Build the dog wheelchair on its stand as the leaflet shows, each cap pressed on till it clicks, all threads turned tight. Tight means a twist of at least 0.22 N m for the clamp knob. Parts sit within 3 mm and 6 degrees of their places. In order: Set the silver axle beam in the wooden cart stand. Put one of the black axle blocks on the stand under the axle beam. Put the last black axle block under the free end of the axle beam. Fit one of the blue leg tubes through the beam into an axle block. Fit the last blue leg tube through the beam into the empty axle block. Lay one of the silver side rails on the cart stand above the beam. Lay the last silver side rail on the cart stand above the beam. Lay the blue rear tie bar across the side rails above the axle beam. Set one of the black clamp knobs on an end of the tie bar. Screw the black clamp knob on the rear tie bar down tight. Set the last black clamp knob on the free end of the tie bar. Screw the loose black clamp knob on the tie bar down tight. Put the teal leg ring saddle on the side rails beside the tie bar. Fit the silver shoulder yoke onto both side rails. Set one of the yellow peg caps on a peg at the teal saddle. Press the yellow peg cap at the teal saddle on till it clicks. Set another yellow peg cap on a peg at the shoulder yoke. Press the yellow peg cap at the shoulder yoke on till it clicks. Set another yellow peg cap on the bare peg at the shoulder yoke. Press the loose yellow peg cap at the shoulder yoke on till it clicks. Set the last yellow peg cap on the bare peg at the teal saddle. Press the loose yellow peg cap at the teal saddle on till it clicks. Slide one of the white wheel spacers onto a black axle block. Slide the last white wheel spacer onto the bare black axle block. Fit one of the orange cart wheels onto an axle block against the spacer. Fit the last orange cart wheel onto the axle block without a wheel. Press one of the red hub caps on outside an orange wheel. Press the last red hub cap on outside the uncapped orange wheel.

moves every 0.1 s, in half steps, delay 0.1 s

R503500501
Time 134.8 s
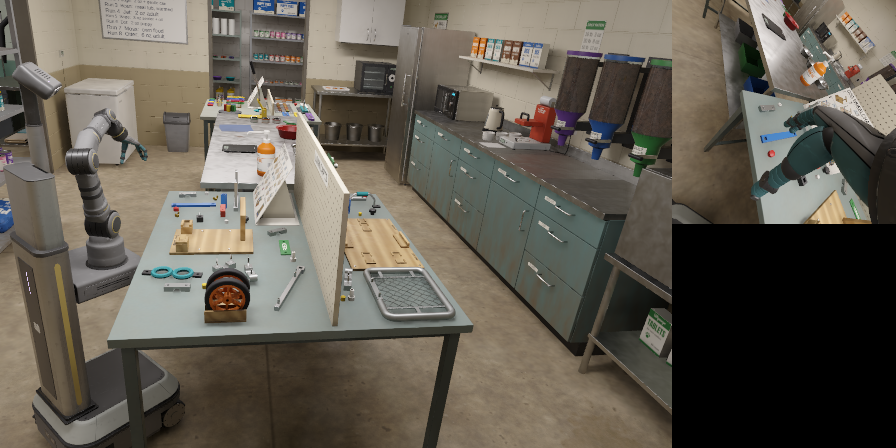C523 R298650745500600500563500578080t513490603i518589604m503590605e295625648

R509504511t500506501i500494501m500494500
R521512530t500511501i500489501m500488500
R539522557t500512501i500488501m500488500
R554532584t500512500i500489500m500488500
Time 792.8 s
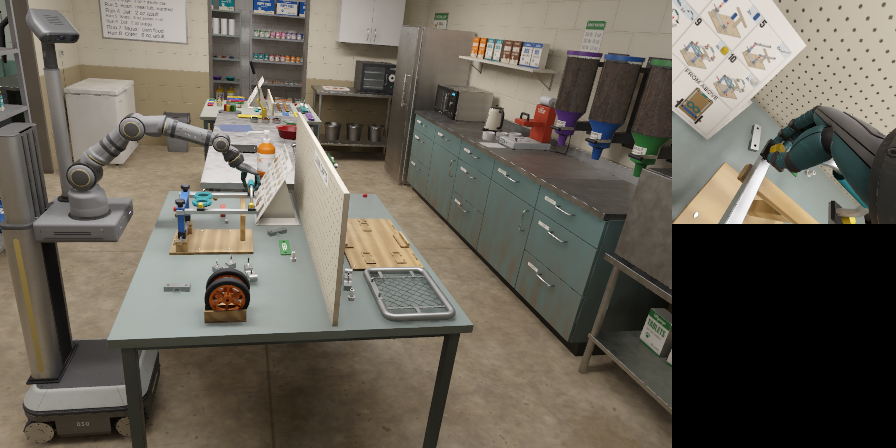C523 R428660707501600500599499517011t513526605i518550606m504551605e325601688

Rt500494499i500508499m500506500
Rt500493499i500509499m500507500
hold
Rt500497500i499503500
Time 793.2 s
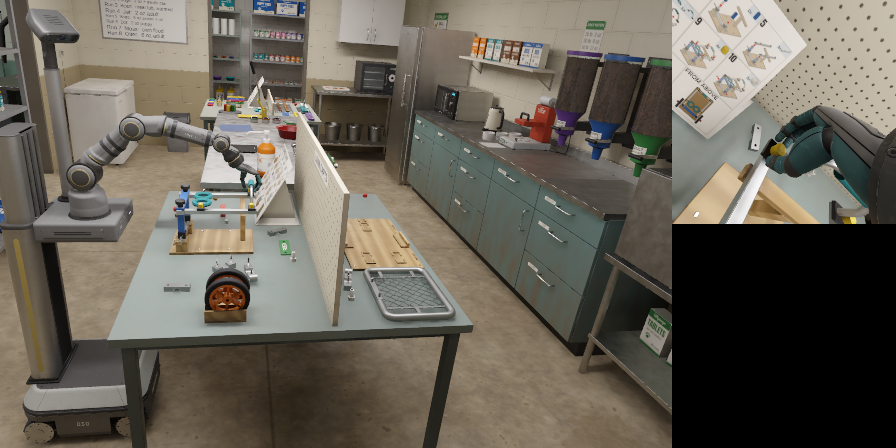C523 R428660707501600500599499516024t513521604i518558605m504558605e325601688

R502496499
R502484499
R504472498
R513468499
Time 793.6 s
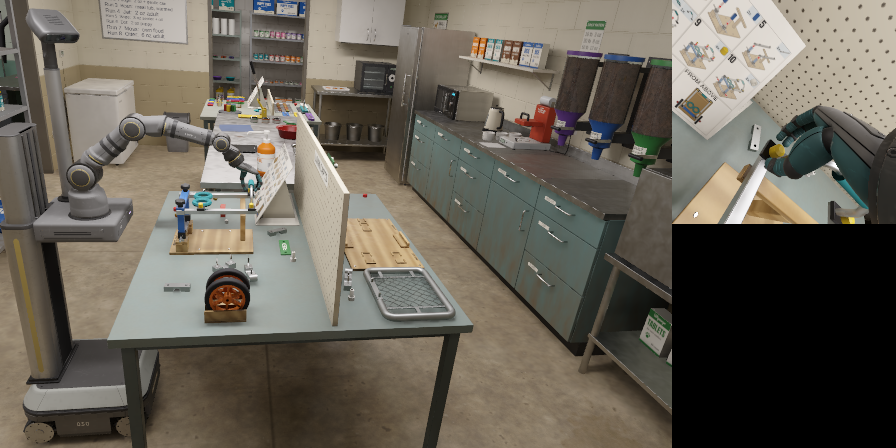C523 R428658707501600500599499516028t513519604i518559605m504559605e325601688

R523474497
R533486497499500503500
R536494498
R525500498
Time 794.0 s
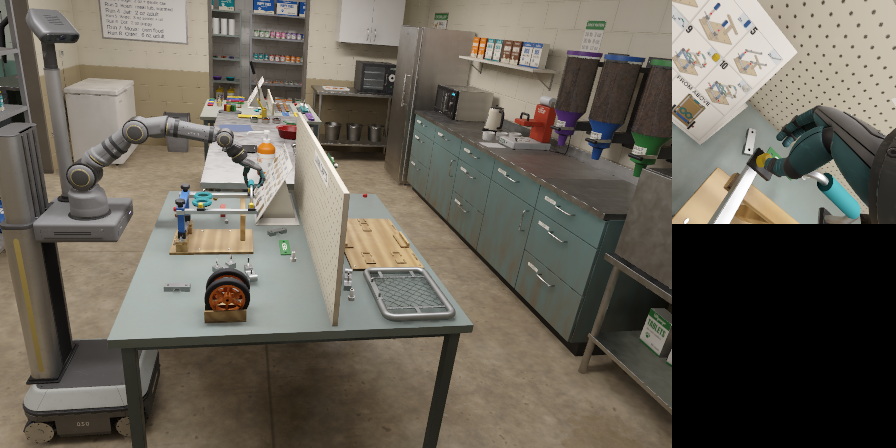C523 R431655707500600500599500517028t513519604i518559605m504559605e327604688

hold
hold
hold
hold
hold
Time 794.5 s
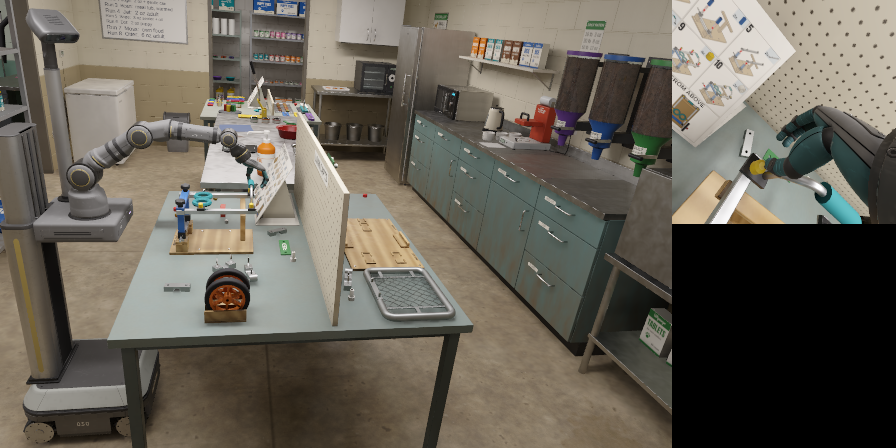C523 R434655707500600500599500517028t513519604i518559605m504559605e331608688

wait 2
R502500499
R502502499
R502506499
R500508500
R499508498
R499508498
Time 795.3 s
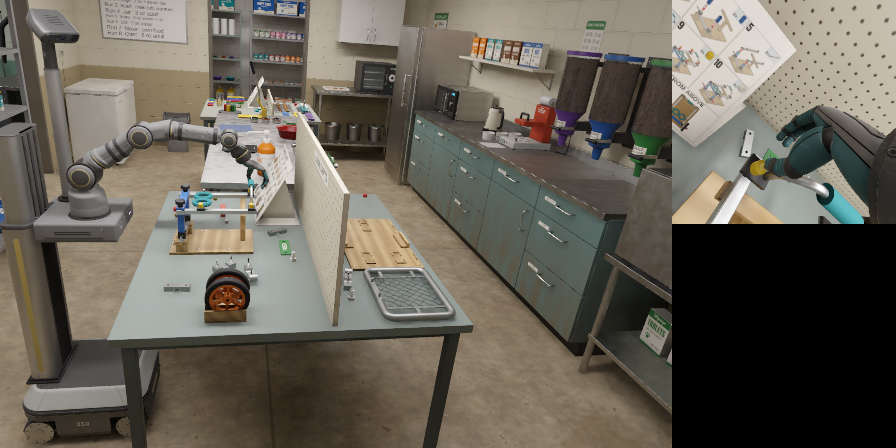C523 R434656707500600500599500517028t513519604i518559605m504559605e331608689

R499512498
R502514499
R502516499
R502520499
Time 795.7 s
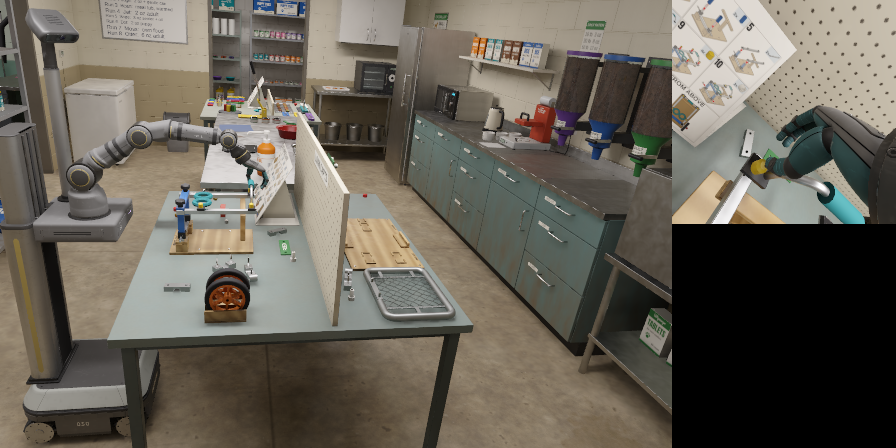C523 R434656707500600500599500517027t513520604i518559605m504559605e331609689

R502522499
R502524499t499498501
R502526499
R502530499t499496502
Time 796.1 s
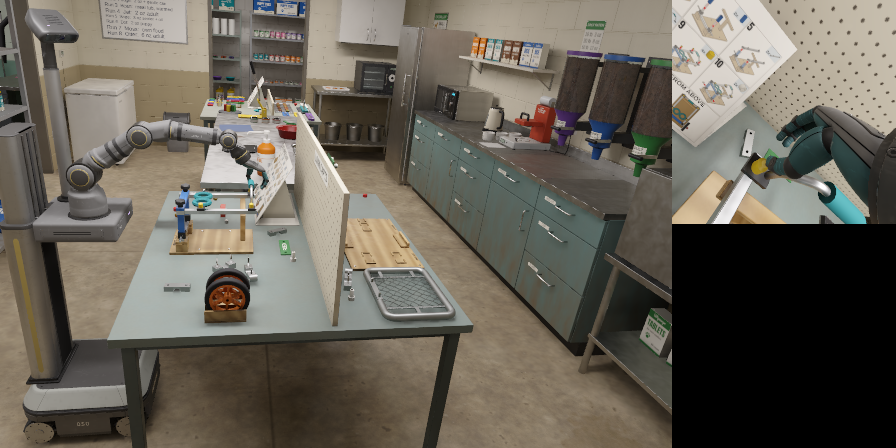C523 R434656707500600500599500516025t513521603i518559605m504559605e331609689

R504532498
R504536498t500494502
R504538498
R504542500t500493502
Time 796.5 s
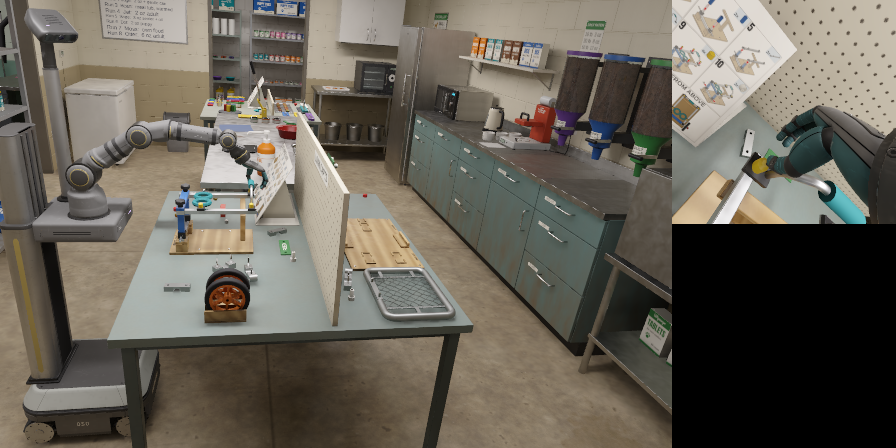C523 R433656707501600500599499516024t513522604i518559605m504559605e331609688

R506504500t500492502
Rt500491502
R506504500t500490502
Rt500493501
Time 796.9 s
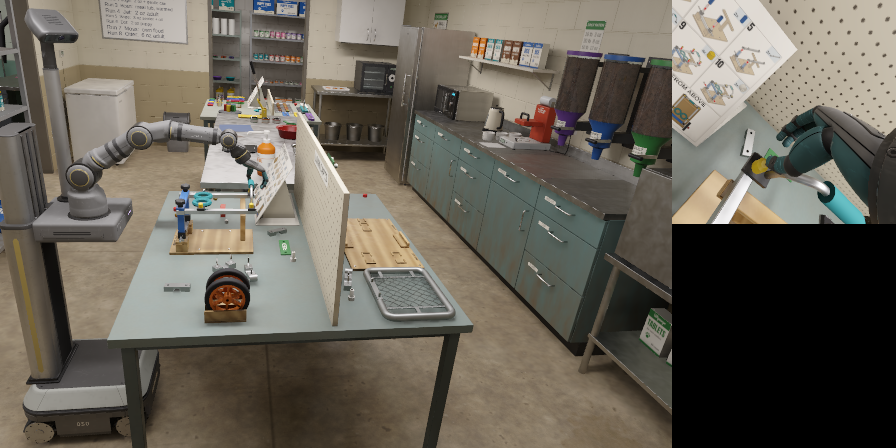C523 R434656707499600500599501516027t513519605i518559605m504559605e331609689

hold
Rt500494500
hold
R499504498
R499500498
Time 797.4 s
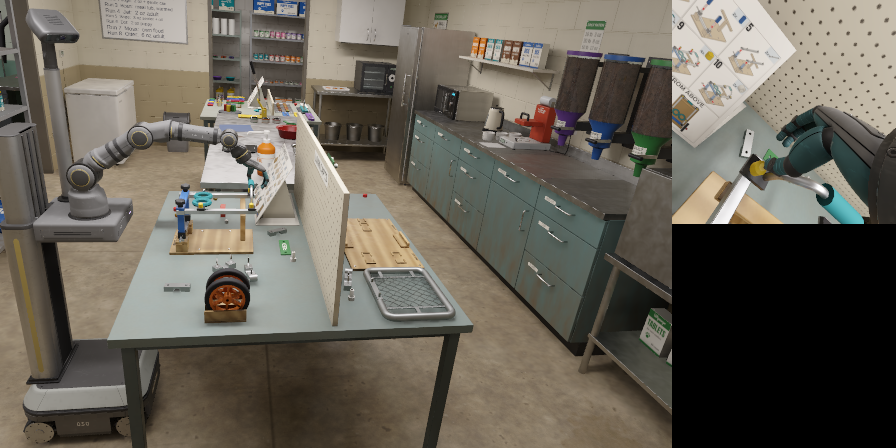C523 R434656707500600500599500516028t513518605i518559605m504559605e331609689

R499496498
R499492498t500498500
Rt500500499
Rt500504499
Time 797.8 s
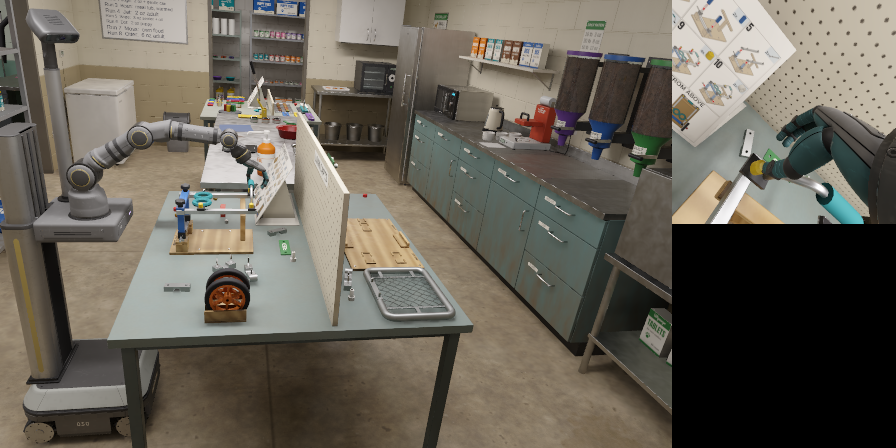C523 R434655707500600500599500517033t513513605i518559605m504559605e331609688

Rt500505499
Rt500504500
hold
hold
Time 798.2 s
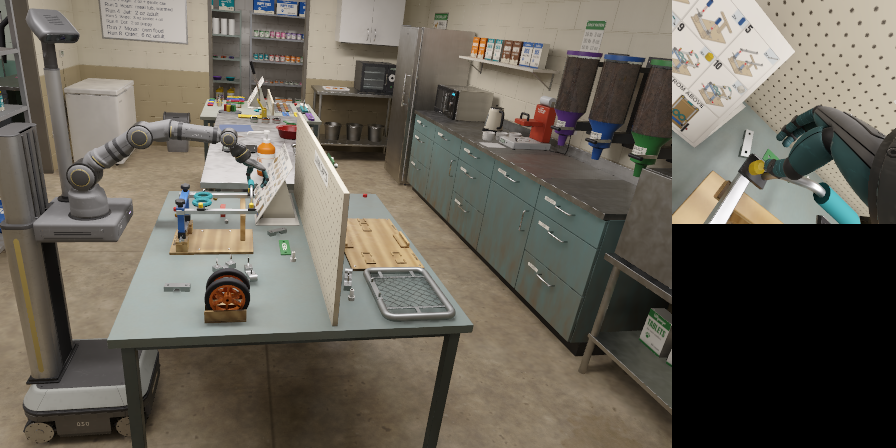C523 R434655707500600500599500517028t513518604i518559605m504559605e331608688

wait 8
R500502500
R500504500
R500506500
R499508498
R499508498
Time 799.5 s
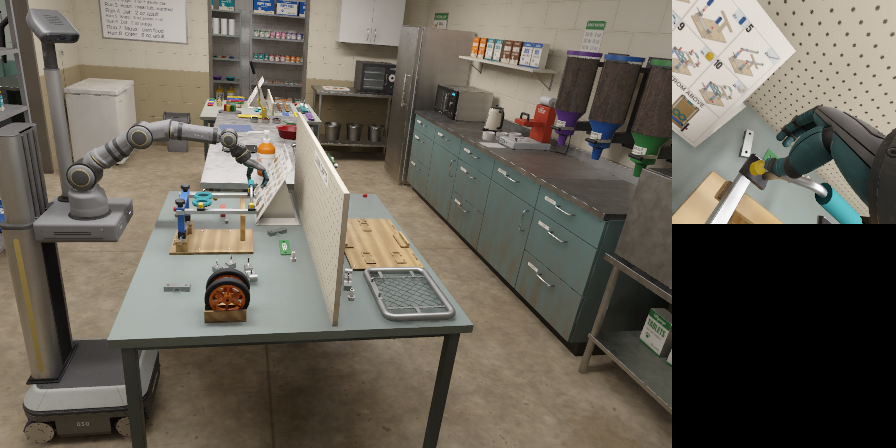C523 R434655707500600500599500517028t513519605i518559605m504559605e331608689

R499508498
R499510498
R500514500
R500516500
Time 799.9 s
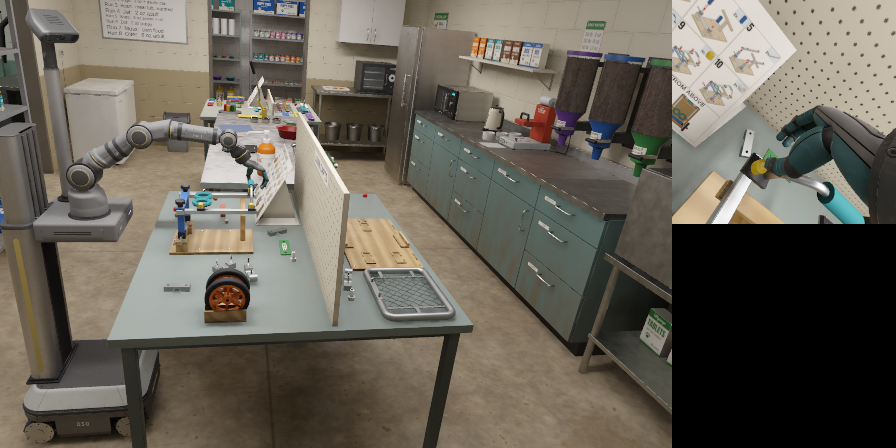C523 R434656707500600500599500516027t513520604i518559605m504559605e331608688

R502518499
R502522499
R502524499
R502526499t500498501
